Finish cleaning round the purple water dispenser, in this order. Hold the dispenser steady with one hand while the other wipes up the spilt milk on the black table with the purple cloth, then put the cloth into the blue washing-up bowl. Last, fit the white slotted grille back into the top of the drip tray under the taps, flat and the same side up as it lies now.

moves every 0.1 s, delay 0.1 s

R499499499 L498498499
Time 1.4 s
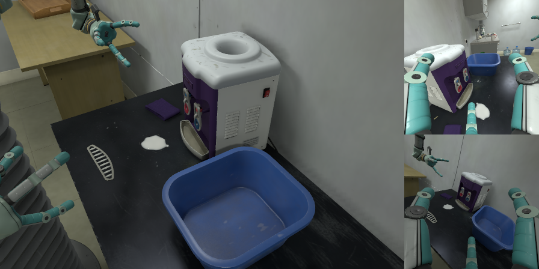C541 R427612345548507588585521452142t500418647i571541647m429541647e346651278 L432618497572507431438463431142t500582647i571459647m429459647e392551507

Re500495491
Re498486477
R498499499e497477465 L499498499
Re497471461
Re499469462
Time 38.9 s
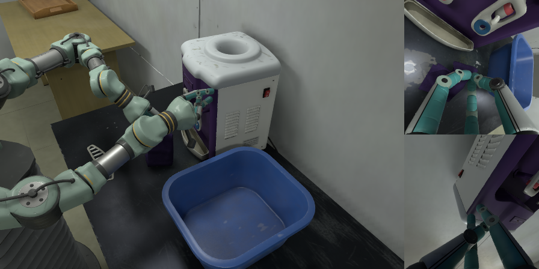C541 R505633436572502570430500572030t500534630i513512656m485508655e414635345 L467672446570571488570429489000t500505647i511497647m495497645e387629512

hold
hold
hold
Rm504499499
hold
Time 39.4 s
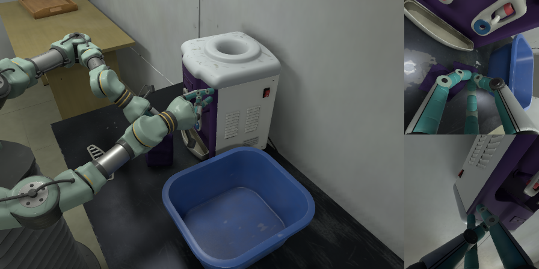C541 R505633436572502570430500572030t500534630i513512656m485508655e414635345 L467672446570571488570429489000t500505647i511497647m495497645e387629512

hold
hold
hold
Rm505499499
hold
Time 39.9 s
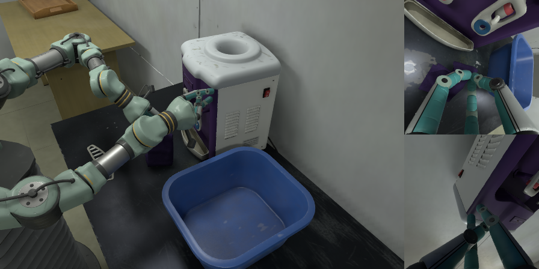C541 R505633436572502570430500572030t500534630i513512656m485508655e414635345 L467672446570571488570429489000t500505647i511497647m495497645e387629512

Rm504499500
hold
hold
Rm508497498
Rm503499499
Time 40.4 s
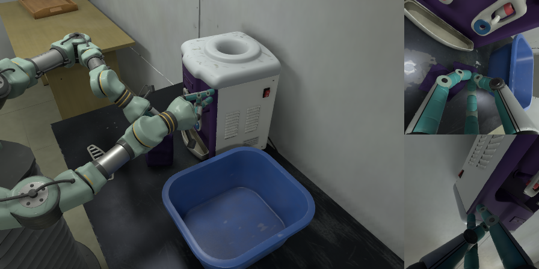C541 R505633436572502569431500572029t500534630i513512656m485508656e414635345 L467672446570571488570429489000t500505647i511497647m495497645e387629512

Rm503500499
Rm498501500
Rm494503501
Ri503500500
hold
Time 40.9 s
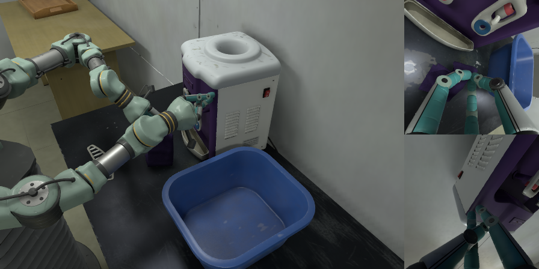C541 R506634436572503569431500572023t500534630i511512655m492504654e414634345 L467672446570571488570429489000t500505647i511497647m495497645e387629512

Rm493503501
hold
Ri501499500
Ri501498500
hold
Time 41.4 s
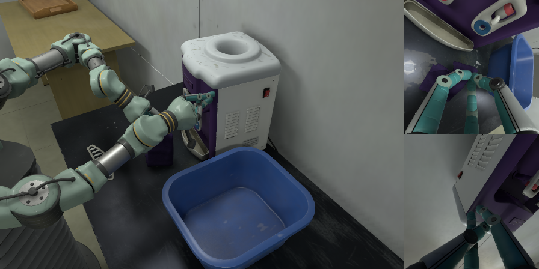C541 R506634437572504569431500572024t500534630i511512654m491505654e414634345 L467672446570571488570429489000t500505647i511497647m495497645e387629512

Ri501498501m493504501
hold
Rm493505501
Ri504500501m495503501
hold
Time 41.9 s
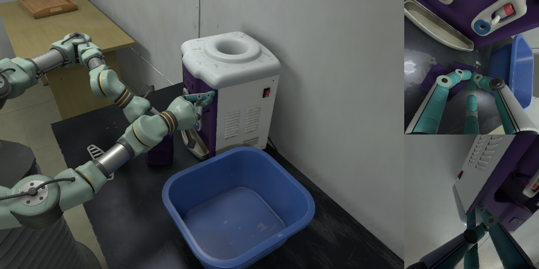C541 R505634437572504569431500572025t500534630i511512655m489505655e414634345 L467672446570571488570429489000t500505647i511497647m495497645e387629512

Ri505500501m495503501
Ri505501501
Rm495503501
Ri506501501
hold
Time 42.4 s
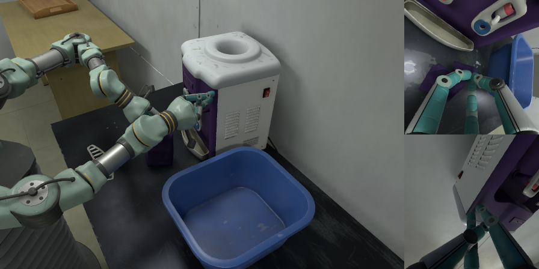C541 R506634436572503569431500572025t500534630i511512655m490505654e414634345 L467672446570571488570429489000t500505647i511497647m495497645e387629512

hold
hold
hold
Ri506501502
hold
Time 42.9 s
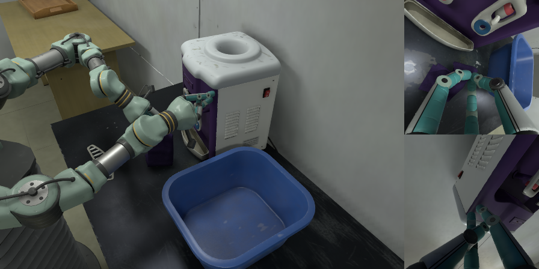C541 R506634436572503569431500572025t500534630i512512655m490505654e414634345 L467672446570571488570429489000t500505647i511497647m495497645e387629512

hold
Ri508501501
Ri505500501
Ri506500501
Ri507501501
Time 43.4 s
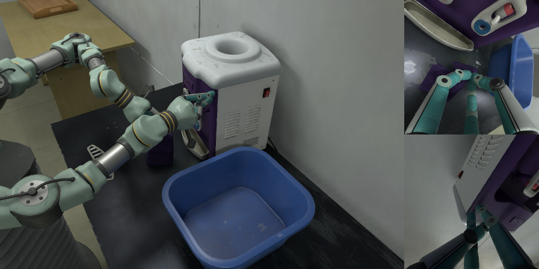C541 R506633436572503569431500572025t500534630i512512655m490505654e414634345 L467672446570571488570429489000t500505647i511497647m495497645e387629512

Ri508502501
hold
hold
Ri506501501
Ri507501502
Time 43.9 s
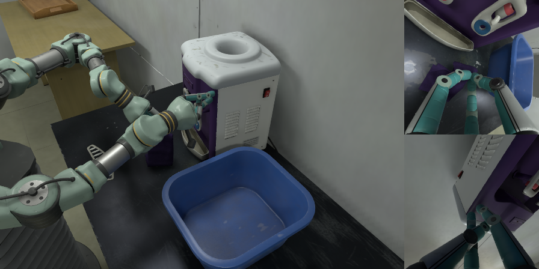C541 R506633436572503569431500572025t500534630i512512655m490505654e414634345 L467672446570571488570429489000t500505647i511497647m495497645e387629512

hold
hold
hold
hold
hold
